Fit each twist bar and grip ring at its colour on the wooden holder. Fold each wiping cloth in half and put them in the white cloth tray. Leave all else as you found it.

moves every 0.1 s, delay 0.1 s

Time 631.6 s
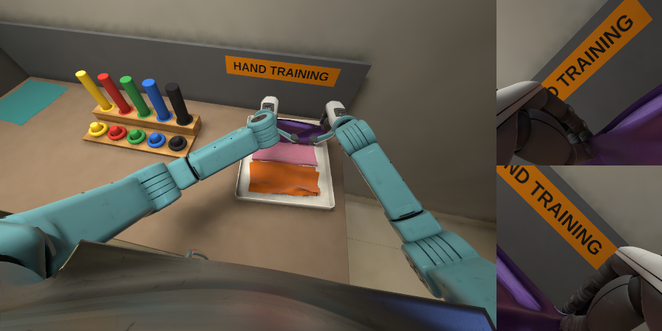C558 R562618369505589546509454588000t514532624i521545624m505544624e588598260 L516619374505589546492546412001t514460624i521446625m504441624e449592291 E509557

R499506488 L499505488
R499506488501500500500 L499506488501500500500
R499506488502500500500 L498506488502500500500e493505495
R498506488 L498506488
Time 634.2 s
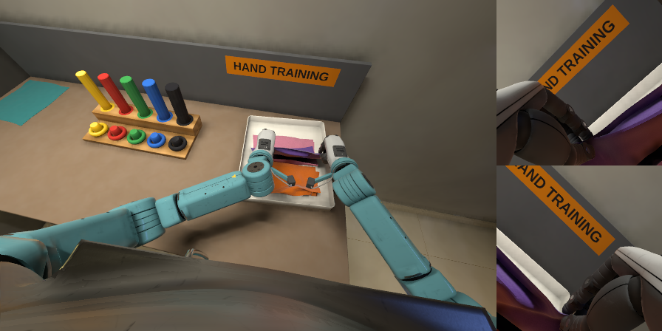C558 R560628346505585552508448585000t514532624i521545624m505544624e589606235 L514628351506585552492552415001t514460624i521446625m504441624e440603277 E509557

R499505490 L499505491
R499505492e502500493 L499505492
R499504494 L499504494
R499503495 L500503495
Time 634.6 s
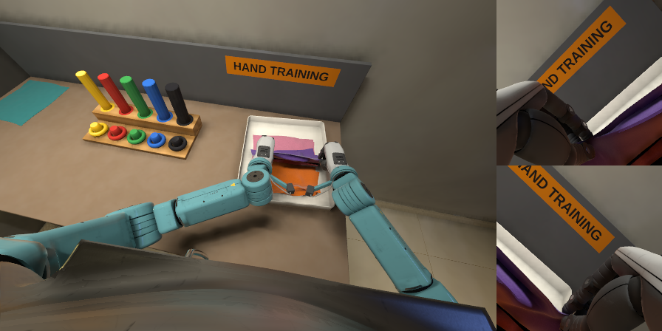C558 R560630342505585553508447584000t514532624i521545624m505544624e589606231 L513631346506585553492553416001t514460624i521446625m504441624e439604275 E509557

L500501497
R500500499501500500500
hold
hold
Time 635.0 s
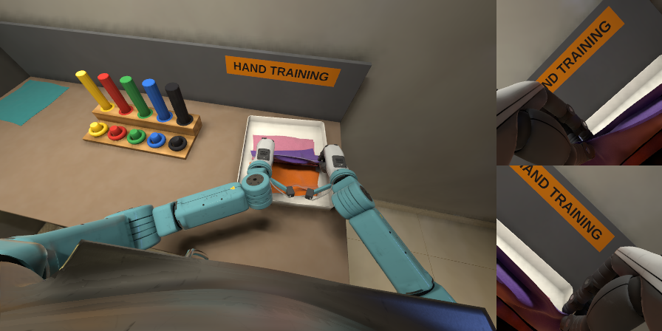C558 R559631340505585553508447584000t514532624i521545624m505544624e589606229 L513631345506585553492553416001t514460624i521446625m504441624e439605274 E509557

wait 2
R499502498 L500502498501500500500
R499505495 L499505495
R499507492501500500500 L499508492501500500500
R499509491 L499508491501500500500
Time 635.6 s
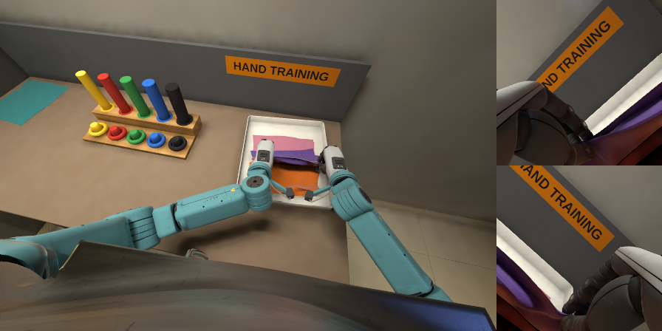C558 R559632339505584553508446584000t514532624i521545624m505544624e589607228 L513632344506584553492554416001t514460624i521446625m504441624e439605273 E509557

R499509491501500499500 L498509490502499500500
R499510490501500499500 L498510490
R499510490 L499510490501500500500
R499510490501500500500 L499510490501500501500
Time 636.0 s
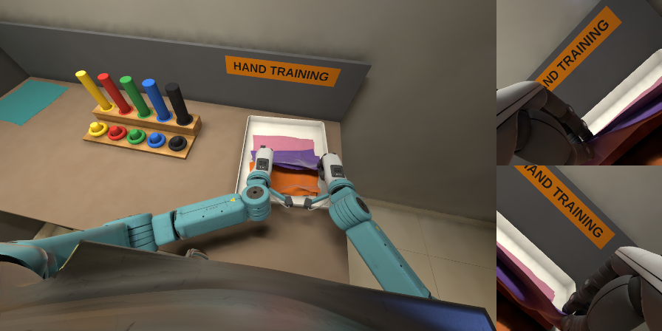C558 R559636336505583555508445583000t514532624i521545624m505544624e587608223 L513636340505583555493555417001t514460624i521446625m504441624e438606270 E509557

R499510490 L498510490501500501500
R499510491501500500500 L499510490501500500500
R499509492 L499509492
R499508493501500500500 L499508493501500500500
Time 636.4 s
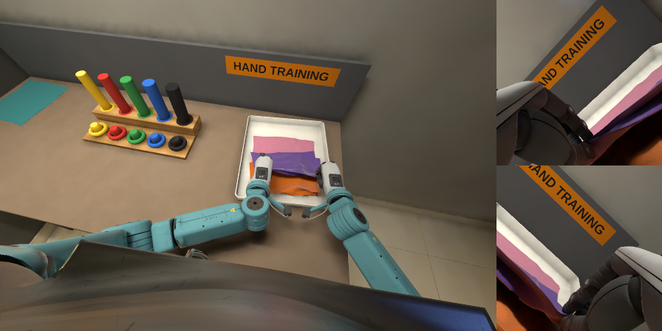C558 R558640331505583556508444582000t514532624i521545624m505544624e584608218 L512640336505583556492556418001t514460624i521446625m504441624e437608267 E509557

R499506494 L499507494501500500500
R500504496501500500500 L499505496
R500502498
hold
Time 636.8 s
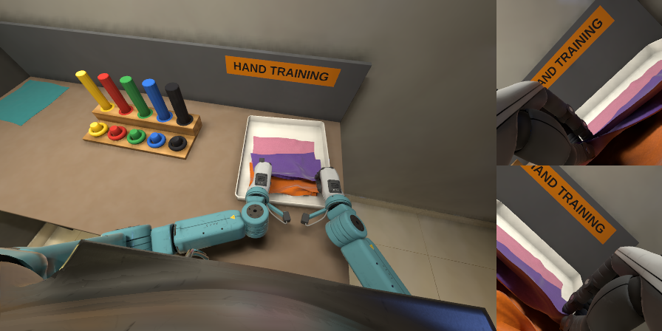C558 R558643329505582557508443582000t514532624i521545624m505544624e582609215 L512643333505582557492557419001t514460624i521446625m504441624e437608265 E509557

hold
R500500500
hold
Rt502507498i500498499m500502500 Lt502495498i499504498m500501500
Rt501501500i501509502m499511502 Lt501503500i500496500m500496501
Rt501495500i501520502m499522503 Lt501512501i500488501m500491501
Rt501493501i500524502m500524503 Lt501515501i500486500m500490500
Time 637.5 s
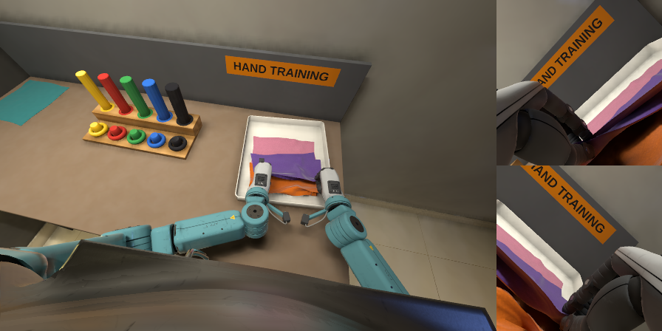C558 R558643329505582557508443582000t514532624i521545624m504547624e582609215 L512643333505582557492557418002t514460623i521445625m504441625e437608265 E509557

Rm500515500 Lt500513501i500489500m500493500
Rt500496500
hold
hold
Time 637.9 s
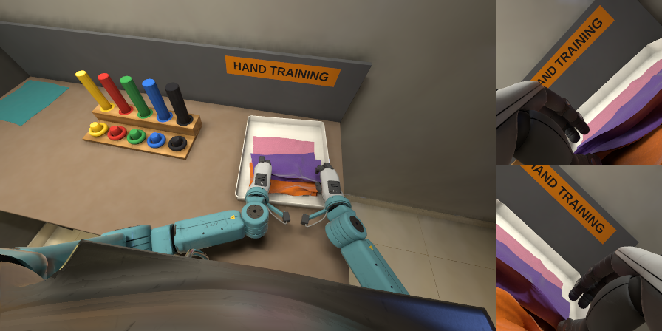C558 R558643329505582557508443582028t515525625i521568626m504569626e582609215 L512643333505582557492557418028t515475625i521432625m504431625e437608265 E509557

hold
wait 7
R499498497 L500497496
R499495493 L500494492e496500500
R499492490 L499491489
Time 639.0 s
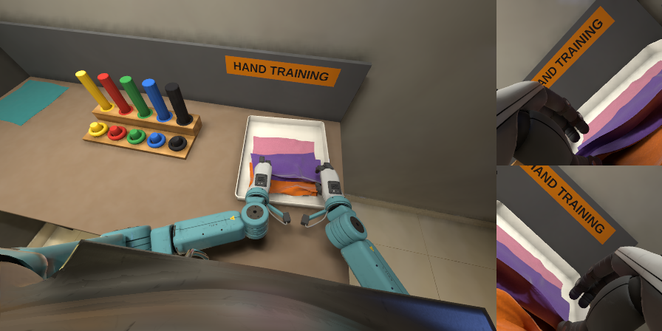C558 R558642328505582557508443582029t515525624i521569626m504569626e582608214 L512642332505582557492557418030t515476625i521431625m504431625e437608264 E509557

R499489489498501500500 L499487489498500500500
R499486493495501500500e516494503 L500484493493500500500
R500484497492500501500 L500481498489500501500
R501483501490500501500 L500480502487500502500
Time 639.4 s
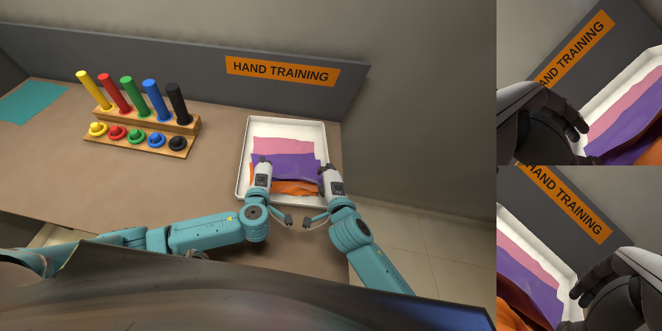C558 R558637324506585553509447584029t515525624i521569626m504569626e586607213 L512637329505585552492552415030t515476625i521431625m504431625e436609264 E509557

R501483503488500501500 L499480504487500502500
R502483505487500502500 L494483508487500501500
R505484507486500502500 L489487511487500501500
R507487509487500501500 L487490512489500502500
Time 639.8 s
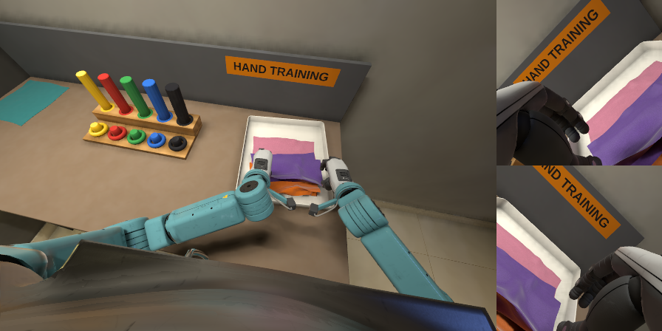C558 R559631325504593537510462592029t515525624i521569626m504569626e593605222 L510629330504594534491534407030t515476625i521431625m504431625e437607268 E509557

R509489510488500501500 L487492512490500502500
R510491510489500502500 L487492511491500501500e495493515
R509492509490500502500 L489493510492500501500
R507494508492500501500 L491495508493500501500
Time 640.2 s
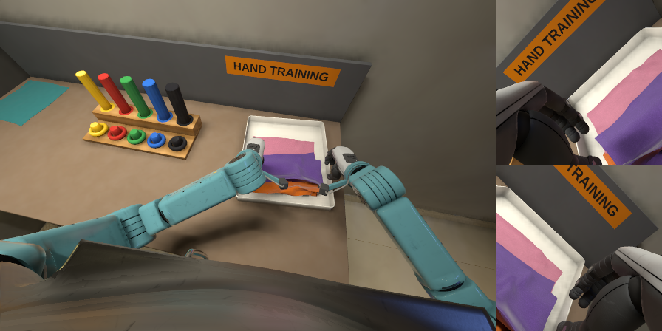C558 R562627328502597523510477597029t515525624i521569626m504569626e597602234 L505626334502598522491522403030t515476625i521431625m504431625e435605273 E509557

R505496506494500500500 L494497506495500500500
R503497503 L497498503
hold
hold
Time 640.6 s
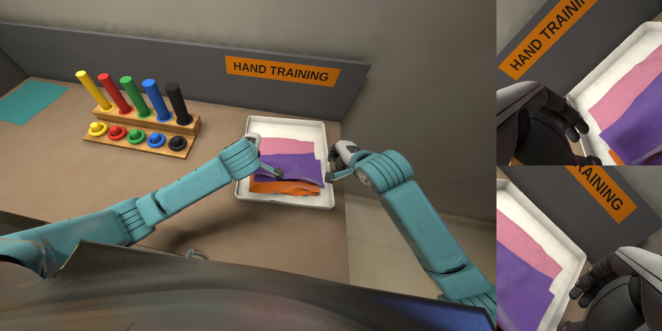C558 R564625330502599514510486599029t515525624i521569626m504569626e598601240 L502625336502599515490515402030t515476625i521431625m504431625e435603276 E509557

hold
R499504504497499502500
R499508509495499505500
R499511514492499507500
R498514516490499508500
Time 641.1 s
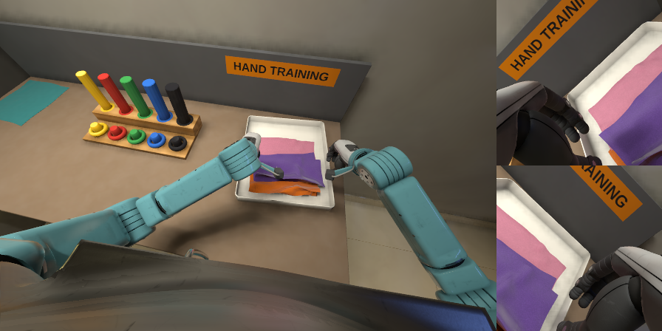C558 R564626332499599510509490599029t515525624i521569626m504569626e597600242 L502625336502599515490515402030t515476625i521431625m504431625e435603276 E509557

R498515517490499508500
R497515517490499508500
R498515518489499508500
R498516517490498508500
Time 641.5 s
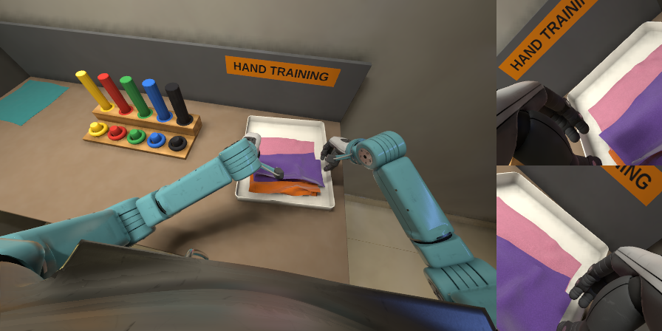C558 R562633338487599495508507599029t515525624i521569626m504569626e594599251 L502625336502599515490515402030t515476625i521431625m504431625e435603276 E509557

R499518514492499507500
R500519509495500505500
R500519505498500502500
R501517503
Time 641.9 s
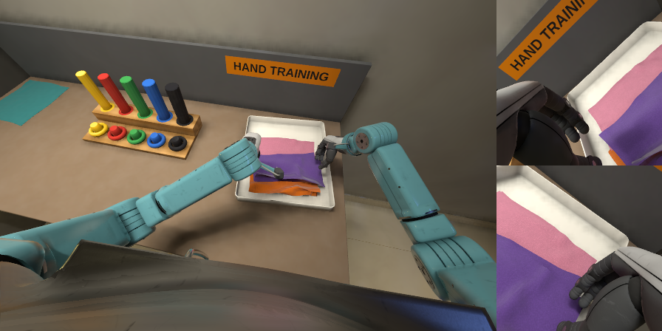C558 R561640344478596482505520598029t515525624i521569626m504569626e591597259 L502625336502599515490515402030t515476625i521431625m504431625e435603276 E509557

R501513502
R501509501500500500500
R500505500
R500502500
